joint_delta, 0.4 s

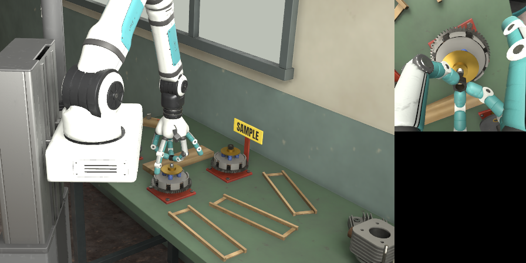R joints -63 36 124 0 20 -71, 251 370 119, 0 0 -100, -68 73 0, 16, tips 0 -16 132, 89 -29 145, 9 13 132, -10 13 133, -98 -32 141. Torso joints 785. Base. Camera 228 -1237 904, 6 92 -39, 100 -5 4

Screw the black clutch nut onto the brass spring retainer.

R501515499494487492485t500504498i500500500m497497498r503497497l509503505 B500500500
